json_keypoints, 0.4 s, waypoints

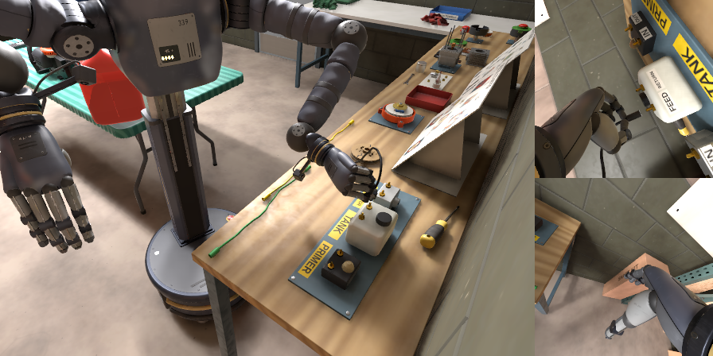R 523 -342 271, 0 0 -100, 100 0 0, 96, tips 15 -12 123, 21 106 124, 4 106 125, -13 107 122, -28 104 102. L 662 224 139, 65 72 -23, -75 67 -2, 0, tips 18 -37 106, 19 -52 109, 7 -45 63, -10 -44 56, -22 -42 51. Base. Camera 977 -294 626, -64 43 -63, 56 83 0
{"right": {"points": [523.3, -342.0, 390.8, 465.2, -341.9, 270.9, 581.2, -341.8, 270.7], "thumb": [14.9, -12.0, 123.1], "index": [21.1, 105.6, 124.2], "middle": [3.9, 106.3, 125.3], "ring": [-12.5, 106.7, 121.6], "little": [-28.1, 104.3, 102.2]}, "left": {"points": [583.9, 137.5, 167.0, 654.7, 230.9, 139.2, 669.6, 217.6, 139.5], "thumb": [18.0, -36.8, 106.3], "index": [19.3, -51.5, 108.6], "middle": [6.5, -44.7, 63.2], "ring": [-9.8, -43.6, 55.9], "little": [-21.9, -41.9, 51.1]}, "base": [0.0, 0.0, 0.000]}

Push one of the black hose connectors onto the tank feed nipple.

{"right": {"points": [523.3, -342.1, 390.7, 465.2, -342.0, 270.8, 581.2, -341.9, 270.7]}, "left": {"points": [581.8, 137.9, 159.4, 654.2, 231.1, 135.4, 669.0, 217.6, 136.0], "thumb": [18.1, -42.4, 104.1], "index": [20.4, -45.7, 104.7], "middle": [6.5, -44.1, 63.2], "ring": [-9.9, -43.7, 55.5], "little": [-21.6, -42.0, 51.2]}}
